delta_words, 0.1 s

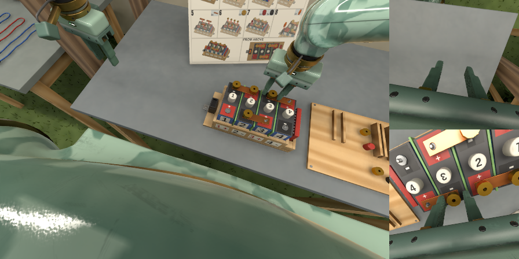R 237 385 279, 0 100 0, -89 0 45, 34. L -249 322 353, 0 100 0, -89 0 45, 42. Base. Head 19 68. Camera 496, 0 92 38, 100 0 0

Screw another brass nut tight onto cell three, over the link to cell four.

R near 1 ccw 28 L right 0 B500500500
